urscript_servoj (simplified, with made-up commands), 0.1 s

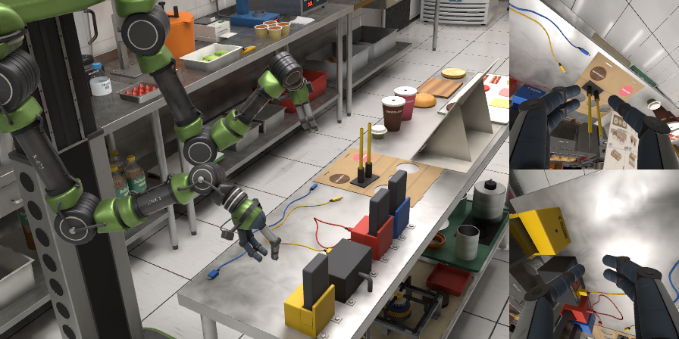R joints -32 8 105 -26 -61 -139, 573 37 112, 30 16 -94, -95 7 -30, 26, tips 0 -22 145, 12 21 147, -12 21 147. L joints 35 11 125 -45 -107 -114, 402 547 222, 22 22 -95, -52 85 8, 40, tips 0 29 145, 12 -28 146, -12 -28 147. Torso joints 705. Base. Camera 1273 -908 965, -53 70 -47, 82 57 -7
right: servoj([-0.5658, 0.1462, 1.8303, -0.4605, -1.0635, -2.4330])
right: rq_move(203)
right: set_thumb([0.000, -0.022, 0.145])
right: set_index([0.012, 0.021, 0.147])
right: set_middle([-0.012, 0.021, 0.147])
left: servoj([0.6118, 0.1988, 2.1862, -0.7930, -1.8731, -1.9863])
left: rq_move(175)
left: set_thumb([0.000, 0.029, 0.145])
left: set_index([0.012, -0.028, 0.146])
left: set_middle([-0.012, -0.028, 0.147])
set_torso([0.705])
set_base([0.000, 0.000, 0.0000])

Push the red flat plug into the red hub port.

right: rq_move(202)
left: servoj([0.6138, 0.1993, 2.1841, -0.7911, -1.8716, -1.9860])
left: rq_move(174)
left: set_index([0.012, -0.027, 0.146])
set_base([0.000, 0.002, 0.0001])
